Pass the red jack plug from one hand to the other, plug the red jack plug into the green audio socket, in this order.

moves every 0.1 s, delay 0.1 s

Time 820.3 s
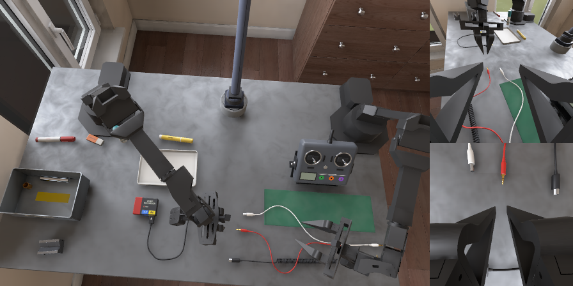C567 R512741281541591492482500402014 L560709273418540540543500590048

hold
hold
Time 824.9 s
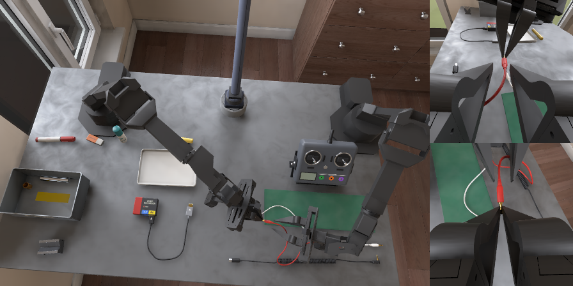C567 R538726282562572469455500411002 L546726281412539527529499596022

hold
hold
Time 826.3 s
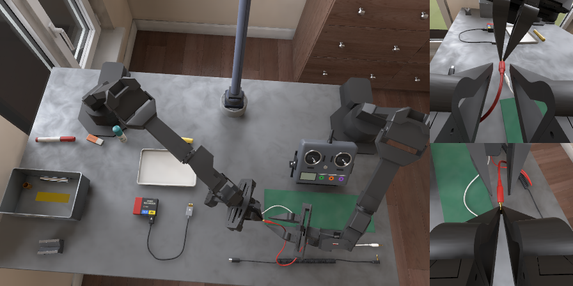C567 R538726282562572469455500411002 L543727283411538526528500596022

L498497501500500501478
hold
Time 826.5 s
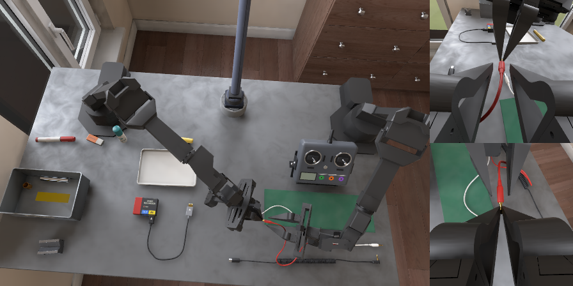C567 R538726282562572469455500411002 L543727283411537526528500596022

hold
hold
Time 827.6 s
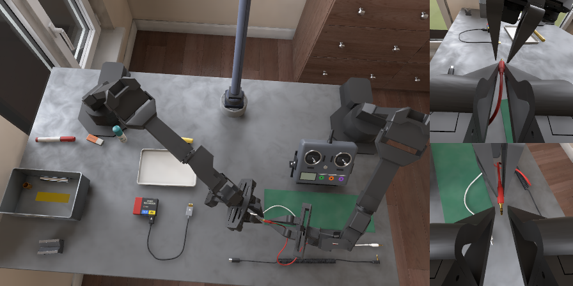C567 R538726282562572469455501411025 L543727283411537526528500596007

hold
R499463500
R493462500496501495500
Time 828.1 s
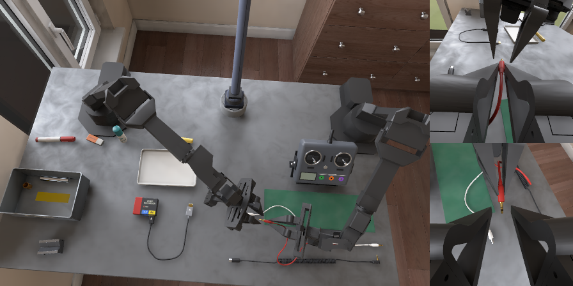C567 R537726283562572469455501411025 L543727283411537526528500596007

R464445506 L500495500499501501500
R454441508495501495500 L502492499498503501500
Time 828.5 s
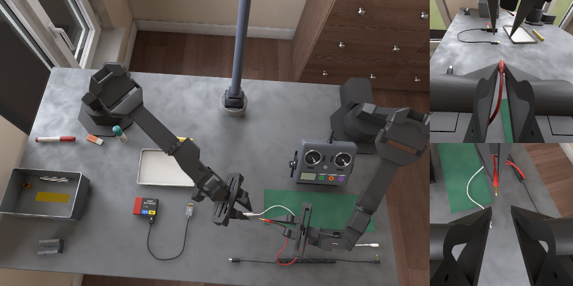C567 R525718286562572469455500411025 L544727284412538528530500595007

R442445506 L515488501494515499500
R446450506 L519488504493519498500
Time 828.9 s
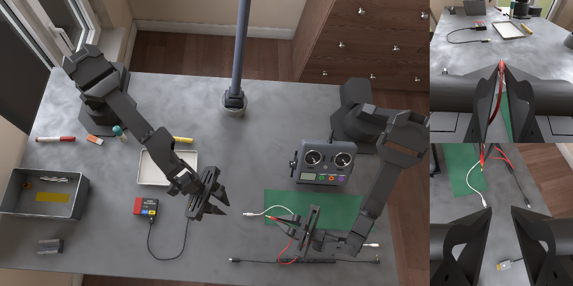C567 R509710287562572468454500411025 L549725285419542541547504588007

R478467503 L527490507491525496500
L527491507491525496500
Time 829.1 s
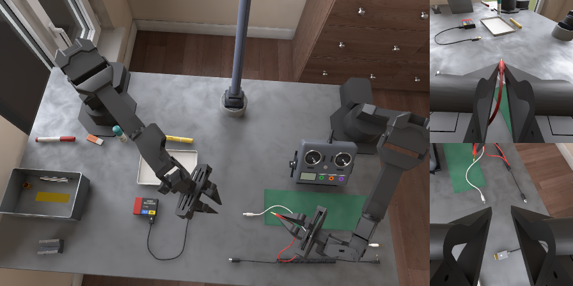C567 R505708288562572468454500411025 L553724287427546550559506581007

L527490507491525496500
L526490508491525496500
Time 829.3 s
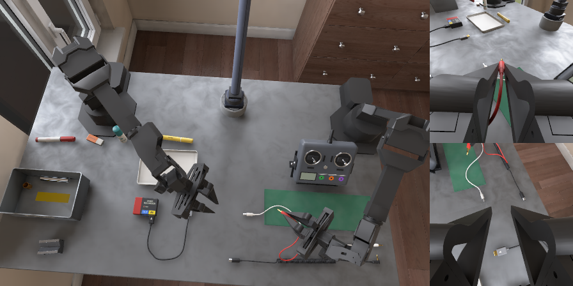C567 R504708288562572468454500411025 L557724288435550557569508572007

L525490508491526496500
L525490508492526496500
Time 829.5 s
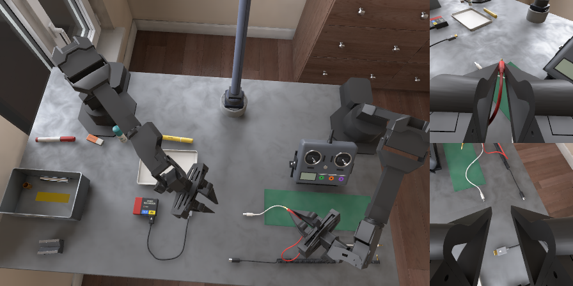C567 R504708288562572468454500411025 L562723290444554563578509562007

L525488509491526496500
L525485509491525497500
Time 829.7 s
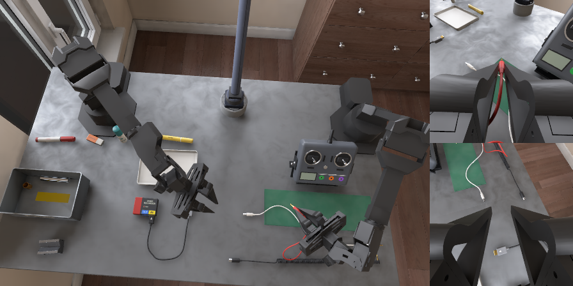C567 R504708288562572468454500411025 L566722291455558568586509550007

L525483508490525497500
L525481507489525497500
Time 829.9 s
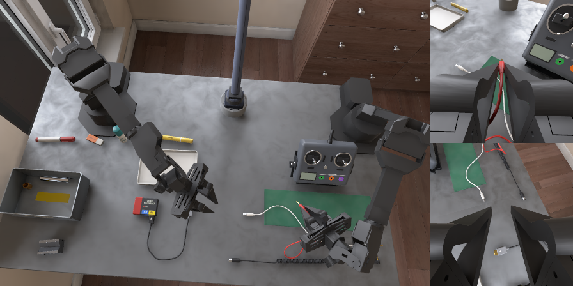C567 R504708288562572468454500411025 L570722293465561571592508538007

L525482509488526497500
L526484514488526497500
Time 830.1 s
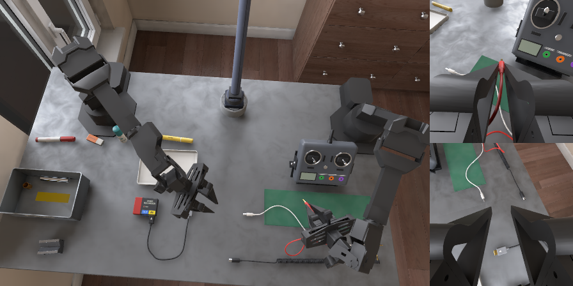C567 R504708288562572468454500411025 L574722294477564573597507525007

L526487518488524497500
L524490522489521498500
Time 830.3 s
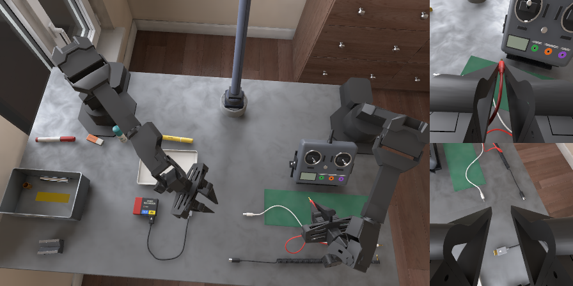C567 R504708288561572468454500411025 L578722296488568572599506511007

L521494523490518498500
L516496520491514499500
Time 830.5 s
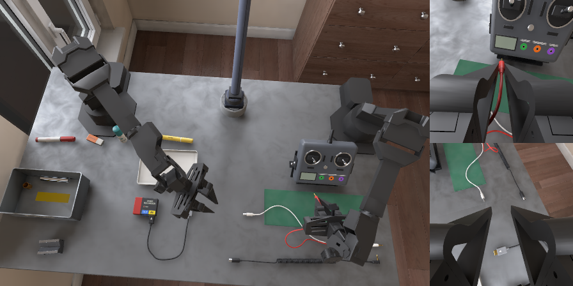C567 R504708288561572468454500411025 L582723300497570571600504501007

L512495516492511500500
L508493511
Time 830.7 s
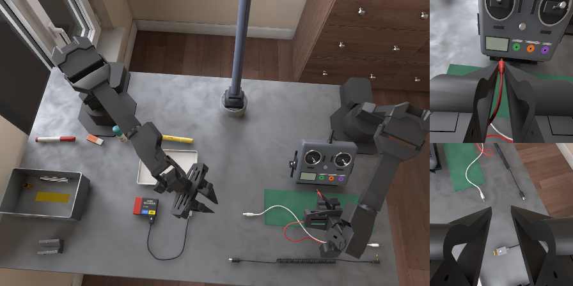C567 R504708288561572468454500411025 L584725302502572570600503494007

L504490507494505501500
L502488504
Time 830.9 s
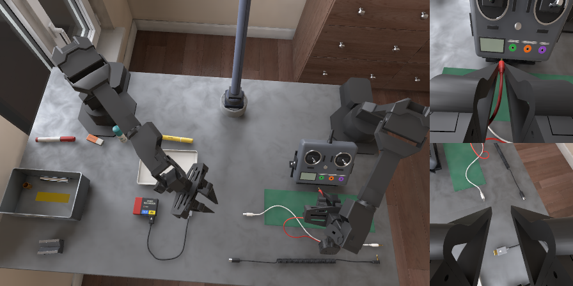C567 R504708288561572468454500411025 L585726304504572569600502492007

hold
hold
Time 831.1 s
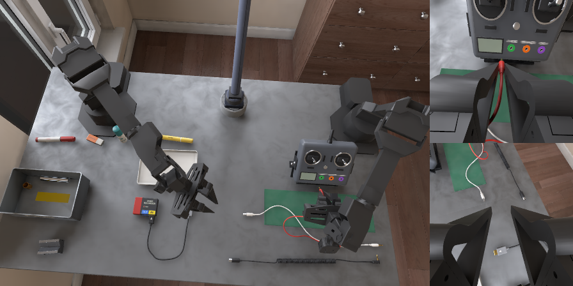C567 R504708288561572468454500411025 L585726304506573568600501490007

hold
L501488501
L503489503496500503500
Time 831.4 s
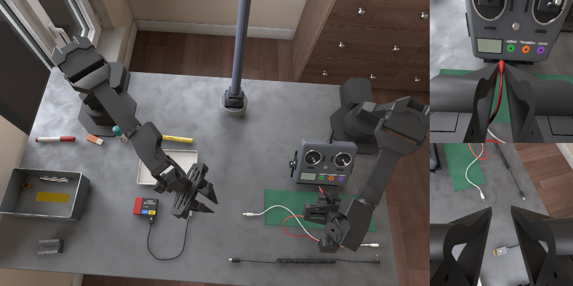C567 R504708288561572468454500411025 L586726304506573568600501490007

L505492506497500503500
L507494508
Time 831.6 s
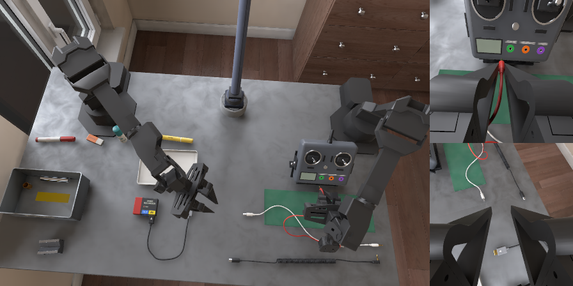C567 R504708288561572468454500411025 L586727305506573568599502490007

L508496510497500502500
L508497511497500502500
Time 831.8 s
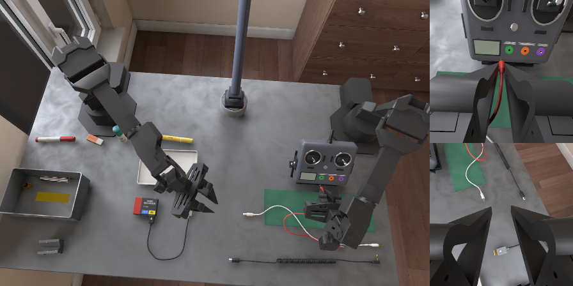C567 R504708288561572468454500411025 L587728307506572569599502490007

L509498511
L509498510497500502500
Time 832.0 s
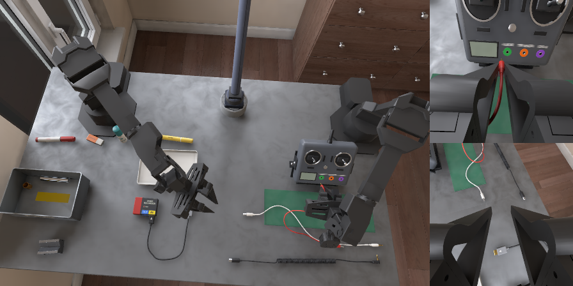C567 R504708288561572468454500411025 L588729309506572569599501490007

L507498509
L504497508
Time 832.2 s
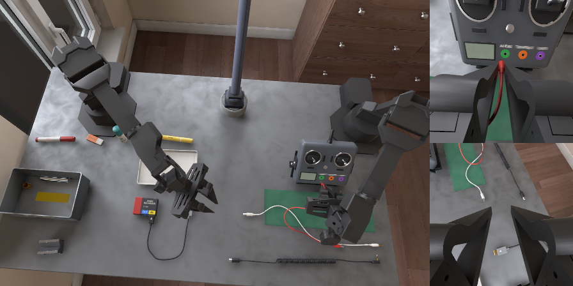C567 R504708288561572468454500411025 L590731310506572570599501490007

L502495507
L500493505
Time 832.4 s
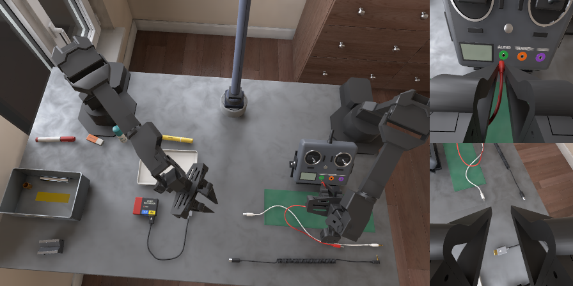C567 R504708288561572468454500411025 L590732312506571570600501490007

hold
hold
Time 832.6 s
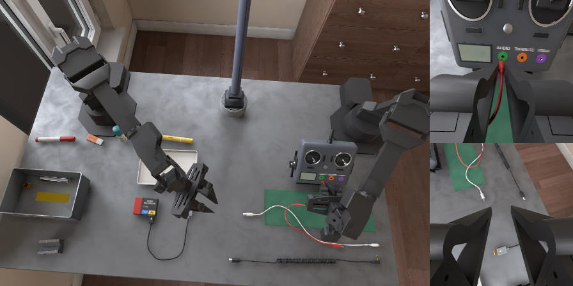C567 R504708288561572468454500411025 L591733312506572570600501490007

hold
hold
L500487500497500503500
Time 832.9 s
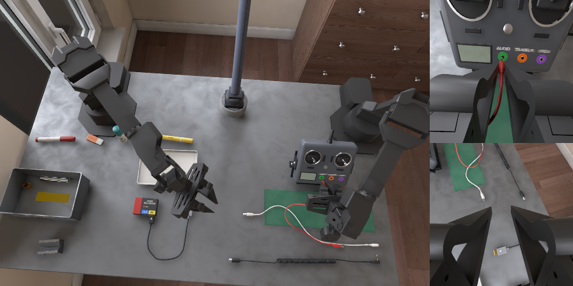C567 R504708288561572468454500411025 L591733313506572570600501490007

L501487501498500503500
L500487502
L499489502497500503500
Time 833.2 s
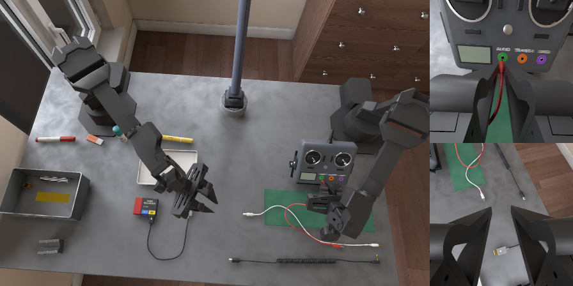C567 R504708288561572468454500411025 L591732313506571570600502490007

hold
L499491502
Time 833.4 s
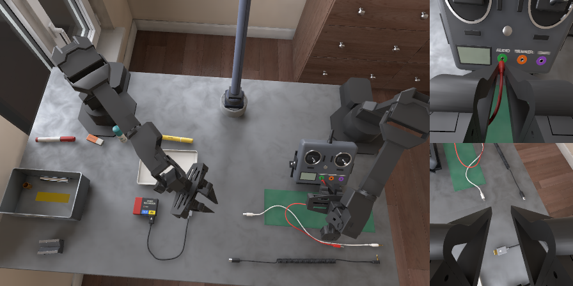C567 R504708288561572468454500411025 L591733313506571570600502490007

L498492502
L498492503497500502500
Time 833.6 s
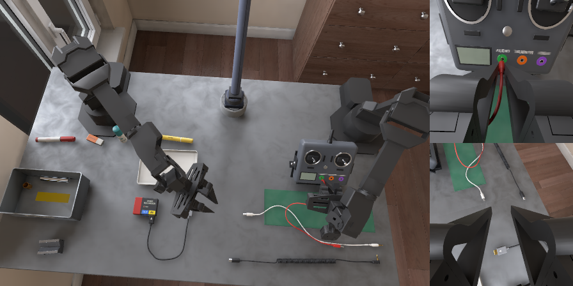C567 R504708288561572468454500411025 L591733314505571570600502490007

L498492503
L498492503
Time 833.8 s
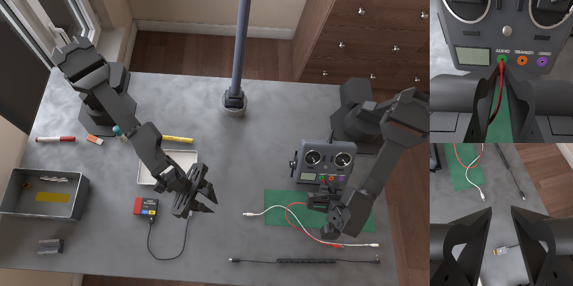C567 R504708288561572468454500411025 L591733314506571570600502490007

hold
hold
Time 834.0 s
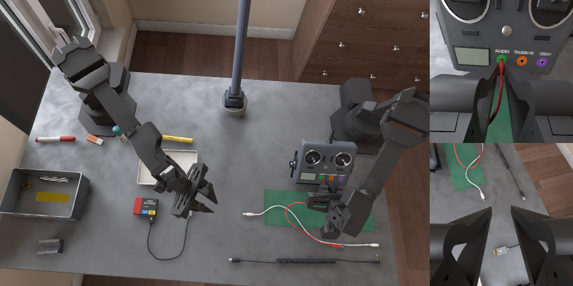C567 R504708288561572468454500411025 L591733314505571570600502491007

hold
L499497505501501501500
L500502508503502500500
L499501508
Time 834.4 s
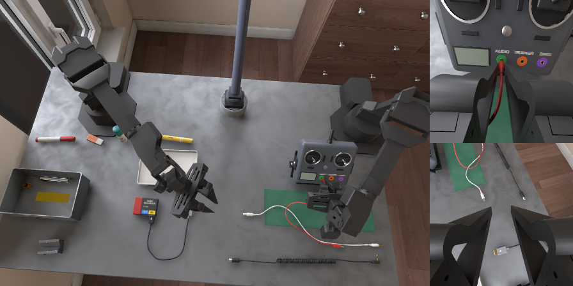C567 R504708288561572468454500411025 L591734314505571570600502491007

L497500508501502501500
L497500509
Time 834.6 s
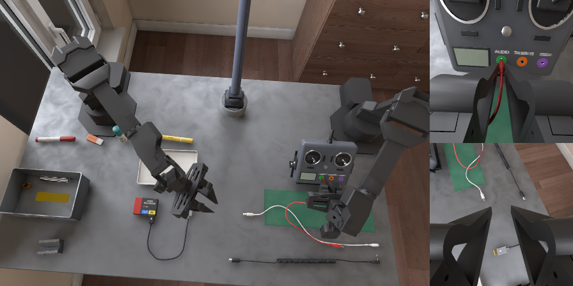C567 R504708288561572468454500411025 L591734315506571571599502490007

L497500509
L497500509
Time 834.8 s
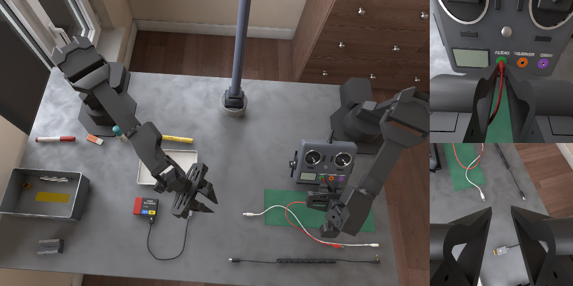C567 R504708288561572468454500411025 L591734315506571571599502490007

L497499510
L498500510
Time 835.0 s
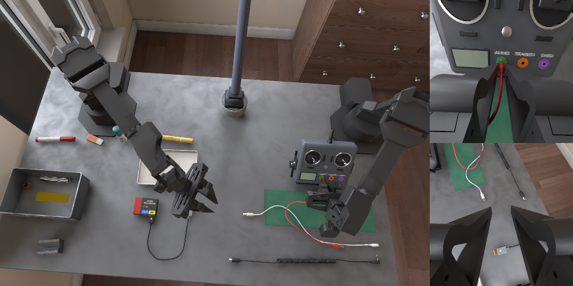C567 R503708288561572468454500411025 L591735316505571571600502490007

L498500510
hold
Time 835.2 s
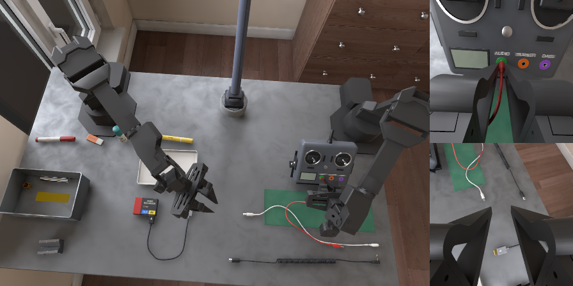C567 R503708288561572468454500411025 L591735316506570571599502490007

hold
hold
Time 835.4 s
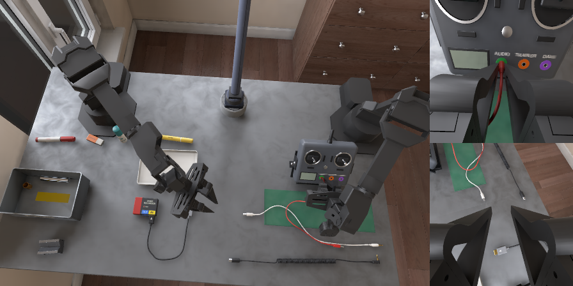C567 R503708288561572468454500411025 L591735316505571570599502490007

L498497505
L498496502500501501500
L498495499500500501500
L498494497499500501500
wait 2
L498493497499500502523
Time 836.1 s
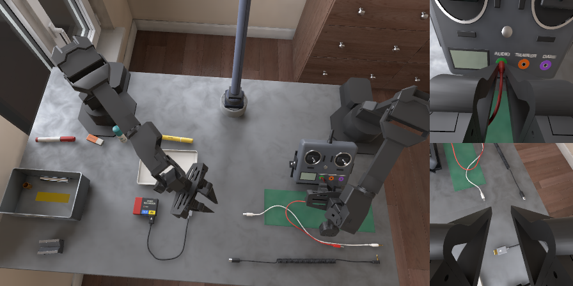C567 R503707288561572468454500411025 L591735316505571570599502490007

L499492498498500502500
hold
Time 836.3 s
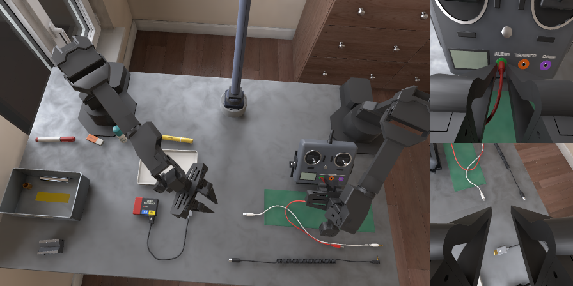C567 R503707288561572468454500411025 L591735316505571571599502490021

L499492498
L499487496497500503500
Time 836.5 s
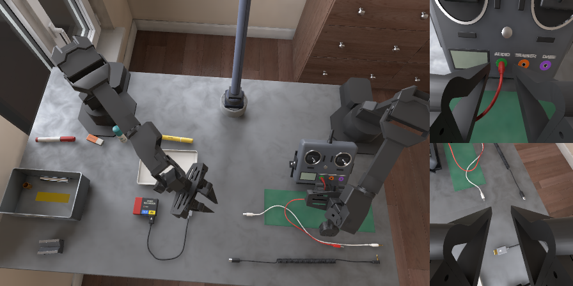C567 R503707288561572468454500411025 L591735316505571571599502490030

L499481494496500503500
L499472492
L498463490
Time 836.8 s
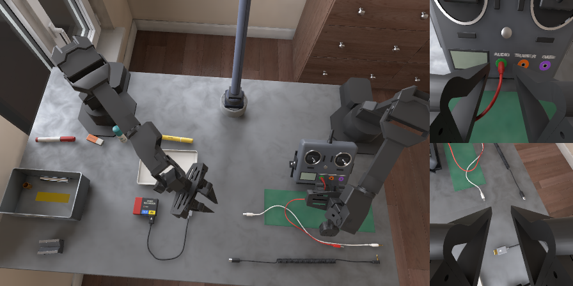C567 R503707288561572468454500411025 L592734316505570571599503490030

L498451491
L499442494495499503500
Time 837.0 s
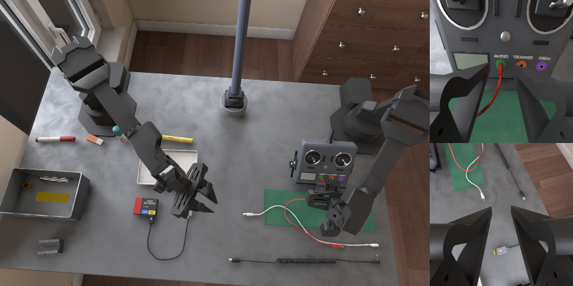C567 R503707288561572468454500411025 L591731315505570571599503490030

L500436496
L501436498
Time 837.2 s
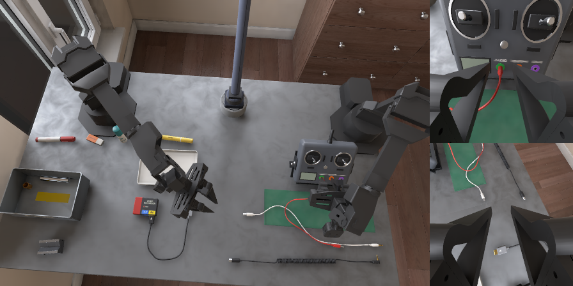C567 R503707288561572468454500411025 L591724315505570571599503490030

L501444500
L501455501
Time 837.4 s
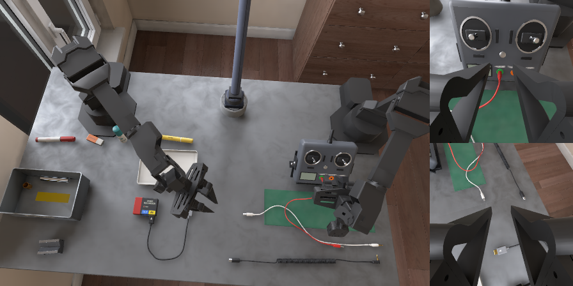C567 R503707288561572468454500411025 L592716315505571571599503490030

L500468501
L500477500
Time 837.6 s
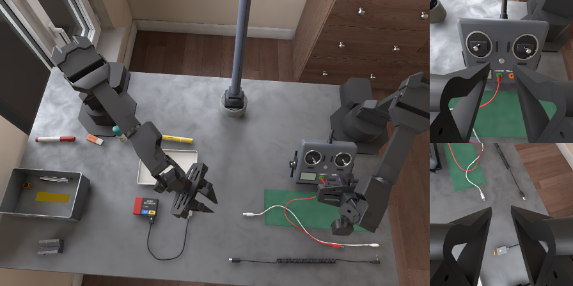C567 R503707288561572468454500411025 L592711315505571570599503490030

hold
hold
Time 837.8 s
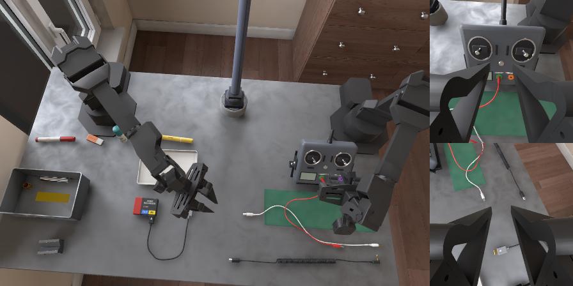C567 R503707288561572468454500411025 L592710315505571571599503490030

hold
hold
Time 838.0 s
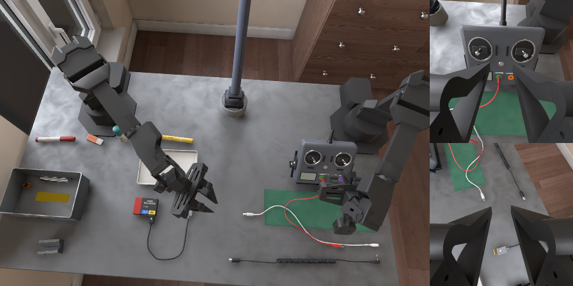C567 R503707288562572468454500411025 L592710315505571571599503490030

hold
hold
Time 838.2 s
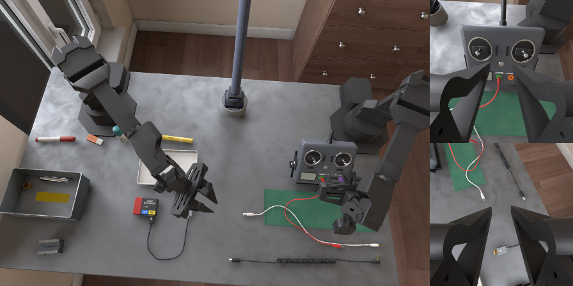C567 R503707288562572468454500411025 L592710315505571571599503490030

hold
hold
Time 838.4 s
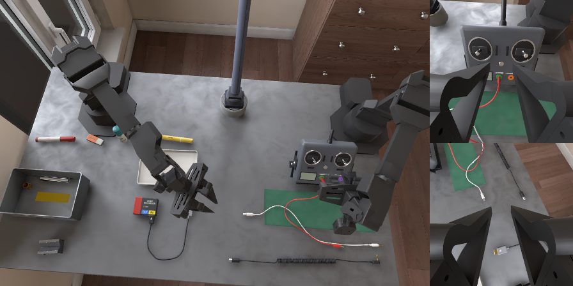C567 R503707288562572468454500411025 L592710315505571571599503490030

hold
hold
